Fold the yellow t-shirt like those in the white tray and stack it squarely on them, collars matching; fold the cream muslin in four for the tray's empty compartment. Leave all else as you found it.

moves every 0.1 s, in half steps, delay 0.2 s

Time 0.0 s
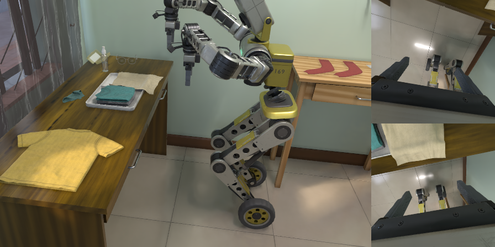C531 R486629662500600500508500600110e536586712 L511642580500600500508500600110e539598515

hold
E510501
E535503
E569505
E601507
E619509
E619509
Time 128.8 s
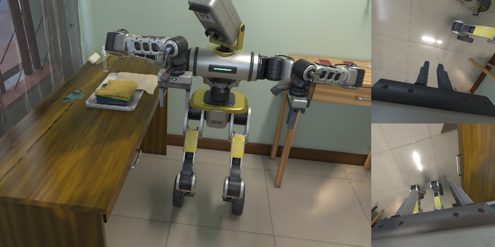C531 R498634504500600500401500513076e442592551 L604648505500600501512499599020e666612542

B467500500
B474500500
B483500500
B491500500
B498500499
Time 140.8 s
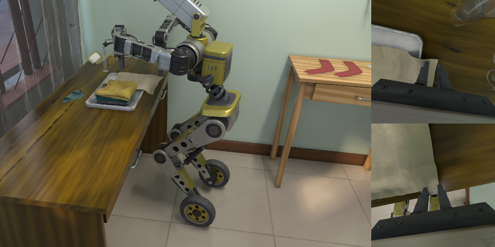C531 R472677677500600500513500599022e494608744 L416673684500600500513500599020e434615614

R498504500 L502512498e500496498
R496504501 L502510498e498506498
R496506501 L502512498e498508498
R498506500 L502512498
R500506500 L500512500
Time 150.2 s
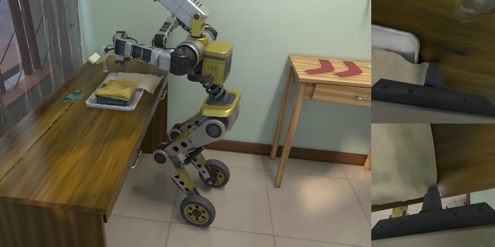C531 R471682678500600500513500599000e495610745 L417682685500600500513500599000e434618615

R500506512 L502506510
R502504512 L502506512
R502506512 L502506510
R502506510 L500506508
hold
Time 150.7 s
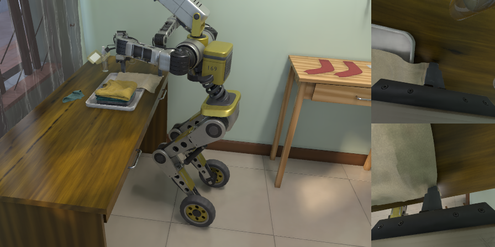C531 R471682681500600499513501599000e497611746 L418682687499600500513500599000e435619618

L501506504
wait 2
R501500504 L500500502
R501494504 L500494502
R500488500 L500488502
R500486498 L500486500
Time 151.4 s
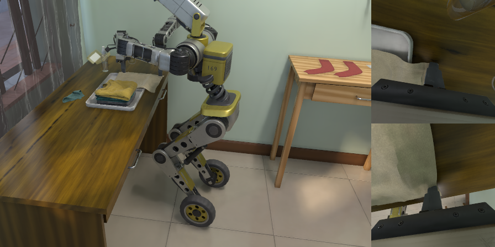C531 R472682682500600500513500599000e498610747 L418682688500600500513500599000e436619619

R500492500 L500492500
hold
R500500500 L500500500
hold
R500500500500500500536 L500500500500500498534
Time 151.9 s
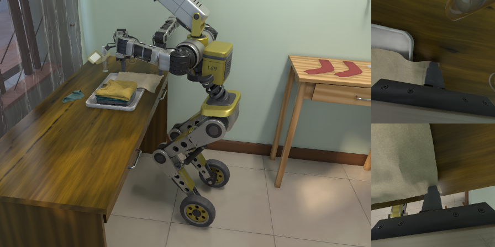C531 R472680682500600500513500599000e498609747 L418680688500600500513500599000e436618618

R500500502
R500500502502502500500 L502500500
L502498498
R498500498 L499498494
R499500494 L498498492
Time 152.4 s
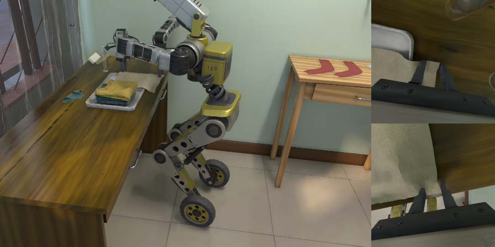C531 R472680682500600501514499599036e498609747 L418680688501600500513500599034e436618619

R498502492 L500500490
R499504494 L500502490
R497506496 L498506492
hold
hold
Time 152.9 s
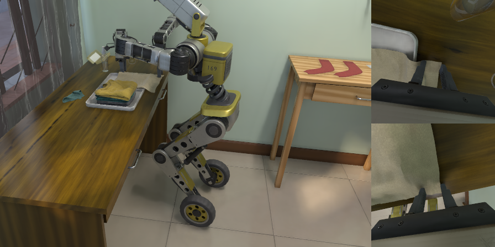C531 R471680680500600501514499599036e497609746 L418679686500600500513500599034e434618616

hold
L500502498
R500504498 L501504496
R499506496 L503506495
R499506496 L503508495
R500506498 L502510498
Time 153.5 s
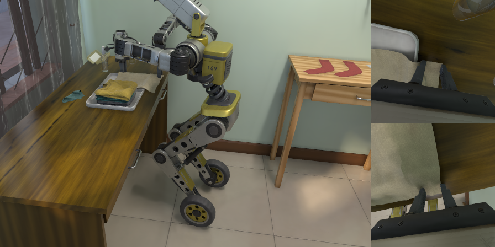C531 R471681680501600501514499599036e496610746 L418680685500600500513500599034e434618615

R500508500 L500510500
R500508500 L500508502
R500500500 L500500500
hold
hold
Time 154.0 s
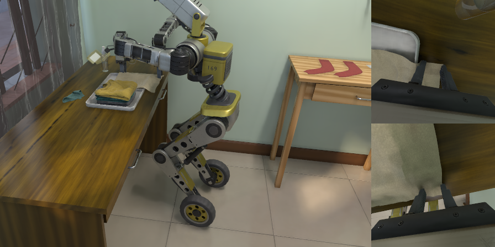C531 R471682680500600500514499599036e495611745 L418682685500600500513500599034e434619615

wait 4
R502502500 L500502500
L500504500
R500504502
R500504502 L500506500
R500504502500500500500
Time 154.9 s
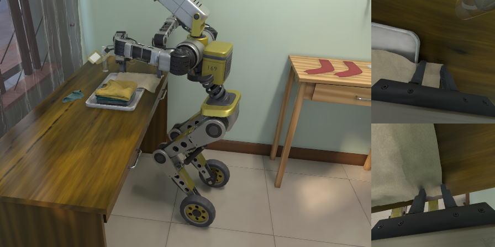C531 R471682680500600501514499599036e495611745 L418682685500600500513500599034e434619615

hold
R500506500
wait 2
R500504502500500500492 L500506500500500500492
hold
R500504502502500500492 L500506500500500500493
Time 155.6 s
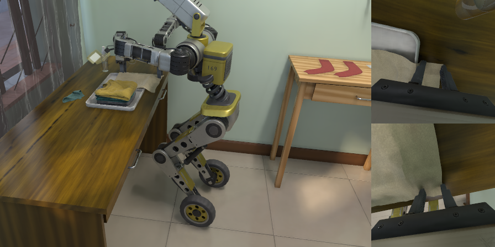C531 R471682680500600500514500599031e496611746 L418682685500600500513500599027e434619615

hold
hold
R500506500
hold
R500504502
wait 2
R500504500500500500492 L500506500500502498492
hold
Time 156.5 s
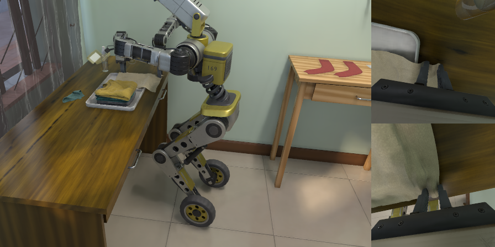C531 R471682680500600500514500599023e496611746 L418682685500600500513500599020e434619615

R500504502500500500496
R500506502
hold
hold
R500506502502500498496 L502506502500500500495
L502508502
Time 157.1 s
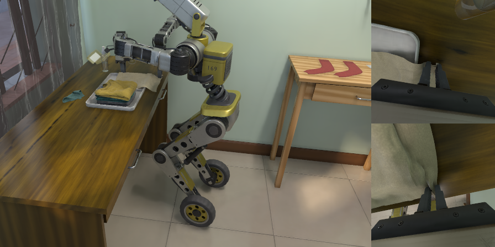C531 R471682680499600500514500599011e496611746 L418682685501600500514500599013e434619615

R500504500500500500497 L500508500500500500497
hold
R500506500 L500506500
hold
R500506500500500500497 L500506500500500500497
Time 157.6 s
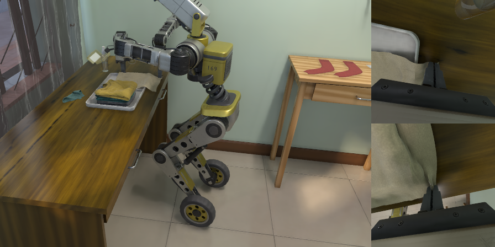C531 R471682680500600500514500599002e496611746 L418682685500600500514500599002e434619615

L500508500
R500504502
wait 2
R500492498504498497500 L500496500500498498500
R499480496507498496500 L500484498502498498500
R498472492508498498500 L499472494504500499500
R500470490508500498500 L500468490504500501500
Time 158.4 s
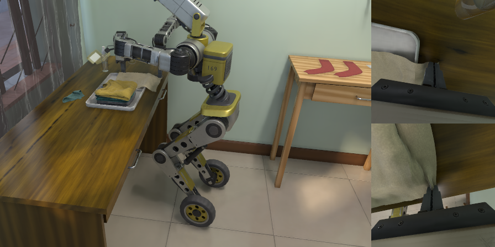C531 R471681680500600501513499599002e495610745 L418682685501600500513500599002e433619614

R498472488508500498500 L497470486504500499500
R497472484508500498500 L497472484504500499500
R496474480508500498500 L496474482504500499500
R498474478508500498500 L498474480504500499500
R497478476508500498500 L497478476504500499500
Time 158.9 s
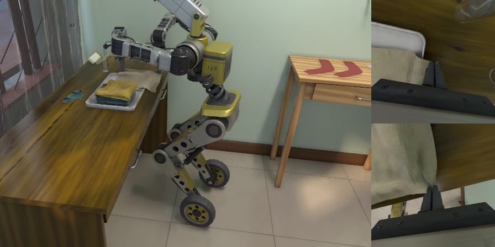C531 R471674677502600508513492599002e490605740 L418674682501600504513496599002e431615609

R496478472508500500500 L497480474504500499500
R496482470508500500500 L496480472504500499500
R494484469508500498500 L496482470504500499500
R496486468508500498500 L496486468504500499500e492486459
R495486466508500498500 L496488468504500499500
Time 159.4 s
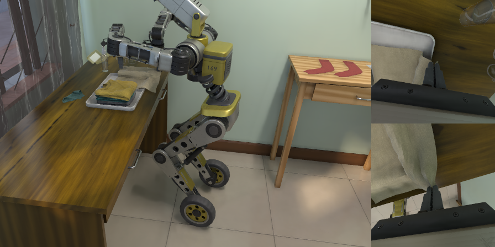C531 R470668670502599515513484598002e482600731 L417668675501600508513492599002e428612600

R495490464506500499500 L495490466504500499500
R495494464508500500500 L495492466
R495496464508500500500 L495496466504500497500
R495498464508500498500 L495498466504500499500
R495502464506500499500e480494453 L495504466504500499500
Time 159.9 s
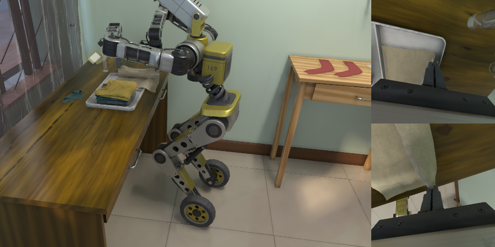C531 R468665660503597523512476596002e474596716 L416665666502599512513488598002e426610587

R495506466506500499500e484490450 L496506468504500499500
R496508468508500500500e484496450 L496508468504500499500
R496510468508500500500 L496510470504500499500
R496512470508500498500 L496514472504500499500
R496516472508500498500 L496516472504500499500
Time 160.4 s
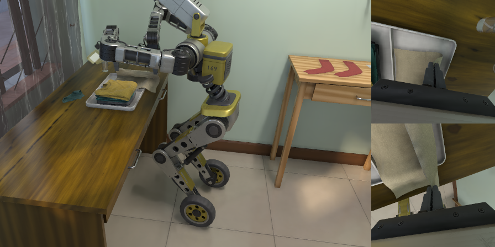C531 R467666651504595530512470595002e469595703 L414666657503599516513484598002e425612577

R497518474508500498500 L497518474504500499500
R497520476506500501500 L498520478504500499500
R496522480506500501500 L498522482504500499500
R496524482508500498500 L498524482504500499500
R497526486508498498500 L497526486504500499500
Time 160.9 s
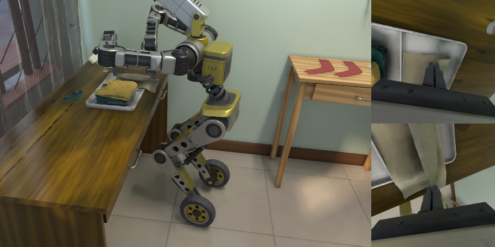C531 R466670644505593536512464592002e466598692 L414670651503598519513480597002e425616569

R500526488508498498500 L498526488504500499500
R500528492506500499500 L501528494504500499500e502510487
R499526496506500499500 L499526496504500501500e502506489
R500516498504500501500 L500516498
R500506500 L500506498502500500500
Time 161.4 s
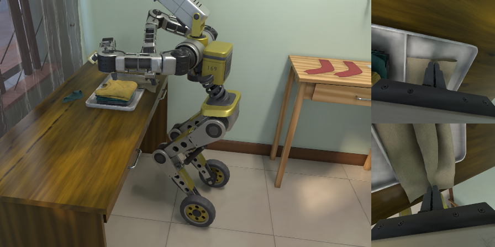C531 R466677640506590542511457590002e464602684 L413677648504597523513477596002e426619564

hold
hold
hold
R501500494 L499500496
R500502490 L500502492
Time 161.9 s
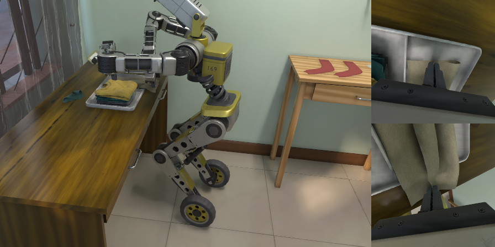C531 R466679640506590544511456589002e464603684 L413679647504597524513476596002e426619564

R500502488498500498500 L500502490
R498502490 L500502490
R499502494498500500500 L499502494
hold
hold
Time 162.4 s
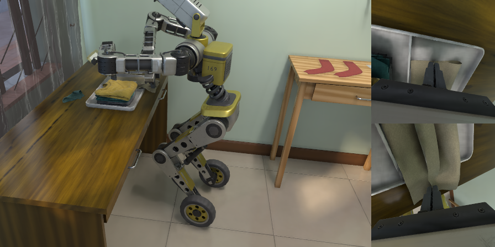C531 R465679638506590542511457590002e464603682 L413679645504597524513476596002e426620562

R500500500
R500500498500500500513 L500500500500500500513
R501498496496500501500 L500498498498500500500
R501496494492500500500 L499498494496500501500
R499496494488500500500 L500498492492500502500
R498500492486500503500 L500500490492500502500
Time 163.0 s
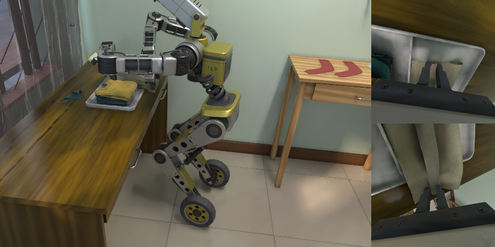C531 R466679637506591541511459591015e464603683 L413679645504597523513477596015e426619562

R500502490484500503500 L500500490490500500500
R500502488482500502500 L498502488490500500500
R497504486480500502500 L498504488488500502500
R499506486480500502500 L499504486488500502500
R500504490486500503500e501498516 L500502490492500502500
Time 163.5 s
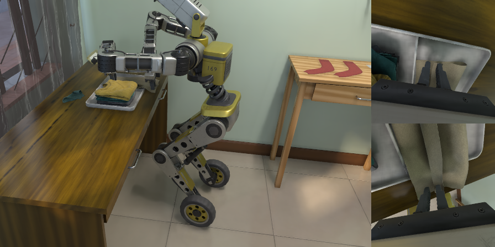C531 R465679635504596527512473595015e464604689 L413679642503599515513485598015e426618564

hold
hold
hold
R501498494494500499500 L501498496496500501500
R500496490488500500500 L500496490492500500500
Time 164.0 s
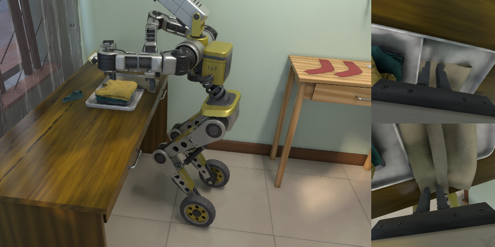C531 R465679633502598519512480597015e464604691 L413680640502599510513490599015e426617564

R498492488484500501500 L498490490490500500500
R498486490484502503500 L498486492490500502500
R499484496486502503500 L499484496492500502500
R500486500488500502500 L500486500494500501500
R500486502490498500500 L501484504496500501500
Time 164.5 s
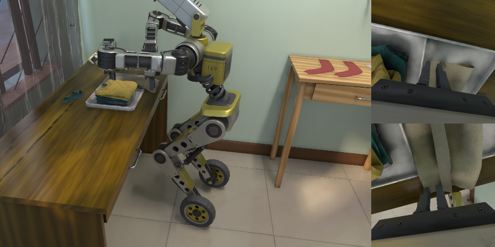C531 R465678631502600509513491599015e464604696 L412678639501600504513496599015e426615566

R500488502492500500500 L501484504496500501500
R500492502494500501500
hold
R500500500500500500500
hold
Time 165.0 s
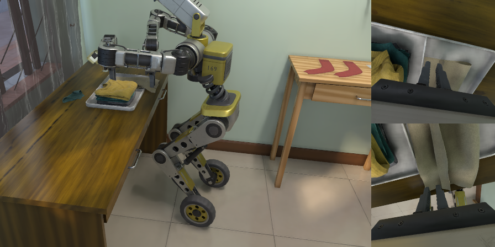C531 R465674631500600501513499599015e466604701 L412674639500600500513500599015e426613568

R501500504500500500494 L503500504500500500494
R504500530 L510500520
R507500554500500500497 L517500542500500500497
R508504562 L514506550
R507510554 L507510545
